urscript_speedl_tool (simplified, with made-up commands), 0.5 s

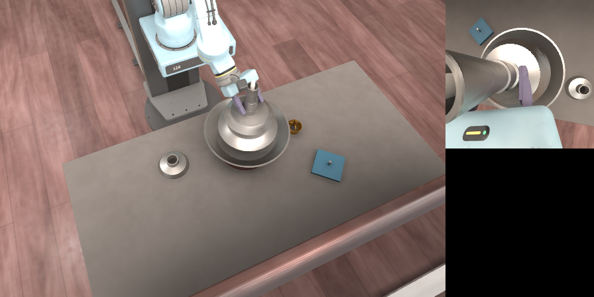R 64 746 552, 44 73 -53, -77 0 -64, 57. Base. Camera 991, 1 87 49, 100 -1 0

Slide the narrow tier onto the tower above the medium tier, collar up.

speedl(in_tool([-0.010, 0.005, -0.023, -0.01, -0.01, -0.01]), a=5)
rq_move(34)
set_base([0.000, 0.000, 0.000])
